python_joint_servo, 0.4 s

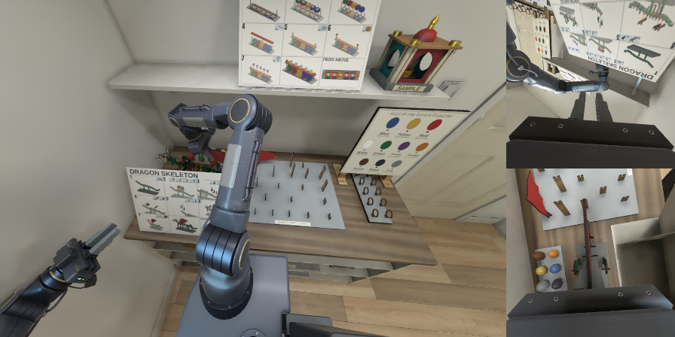R joints -74 -31 -107 88 -57 89 -22, 204 -602 208, -32 0 -95, 8 100 -3, 4. L joints -4 78 37 72 45 69 63, 398 -231 270, -56 -82 14, 82 -57 -8, 18. Torso joints 531. Base. Head -86 49. Camera -22 -80 761, 5 -65 -76, -100 -7 0
right.servo_j([-1.288, -0.548, -1.872, 1.543, -0.993, 1.552, -0.376])
right.gripper.move(0.004)
left.servo_j([-0.072, 1.364, 0.645, 1.253, 0.781, 1.201, 1.103])
left.gripper.move(0.018)
torso.move(0.531)
base.move(0.000, 0.000, 0.000)
head.move(-1.499, 0.864)

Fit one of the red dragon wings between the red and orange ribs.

right.servo_j([-1.667, -0.694, -1.978, 1.320, -1.059, 1.702, -0.233])
right.gripper.move(0.000)
head.move(-1.497, 0.863)
